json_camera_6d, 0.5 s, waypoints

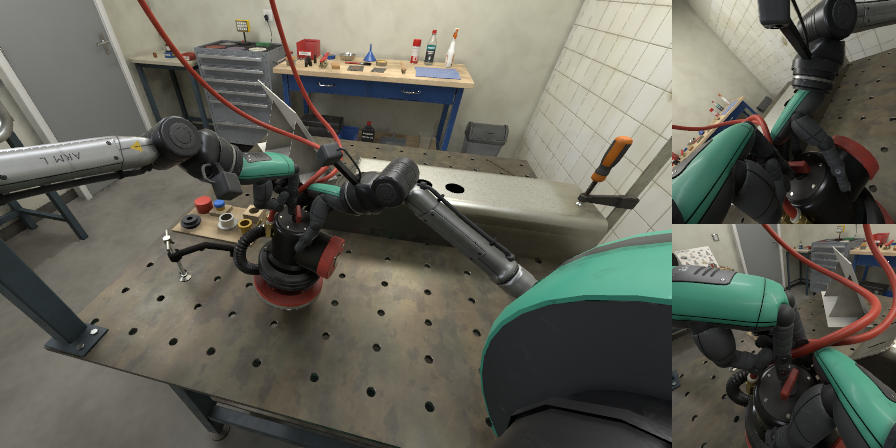R -80 11 540, -63 71 31, -30 -59 75, 77, tips 9 5 124, 20 96 125, 2 99 126, -14 96 121, -27 88 110. L -81 -29 523, 19 63 75, -74 59 -31, 0, tips 21 -43 80, 18 -44 123, 6 -43 73, -10 -40 66, -22 -38 60. Base. Head -32 38. Camera 564, 2 -77 -64
{"right": {"position": [-0.080, 0.011, 0.540], "rotation": [-0.715, -0.377, -0.589, -0.304, -0.591, 0.747], "gripper": 0.077, "thumb": [0.009, 0.005, 0.124], "index": [0.020, 0.096, 0.125], "middle": [0.002, 0.099, 0.126], "ring": [-0.014, 0.096, 0.121], "little": [-0.027, 0.088, 0.110]}, "left": {"position": [-0.081, -0.029, 0.523], "rotation": [0.644, 0.501, -0.578, -0.741, 0.595, -0.311], "gripper": 0.000, "thumb": [0.021, -0.043, 0.080], "index": [0.018, -0.044, 0.123], "middle": [0.006, -0.043, 0.073], "ring": [-0.010, -0.040, 0.066], "little": [-0.022, -0.038, 0.060]}, "base": [0.000, 0.000, 0.000], "head": [-0.560, 0.662]}

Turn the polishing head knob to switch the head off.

{"right": {"position": [-0.082, 0.011, 0.532], "rotation": [-0.721, -0.355, -0.595, -0.316, -0.596, 0.739], "gripper": 0.063, "thumb": [0.021, 0.066, 0.103], "index": [0.021, 0.065, 0.124], "middle": [0.004, 0.071, 0.123], "ring": [-0.013, 0.089, 0.122], "little": [-0.027, 0.088, 0.109]}, "left": {"position": [-0.082, -0.060, 0.496], "rotation": [0.641, 0.503, -0.580, -0.744, 0.592, -0.308], "gripper": 0.000, "thumb": [0.021, -0.044, 0.080], "index": [0.016, -0.058, 0.127], "middle": [0.006, -0.044, 0.075], "ring": [-0.010, -0.040, 0.066], "little": [-0.022, -0.039, 0.060]}, "base": [0.000, 0.000, 0.000], "head": [-0.559, 0.662]}
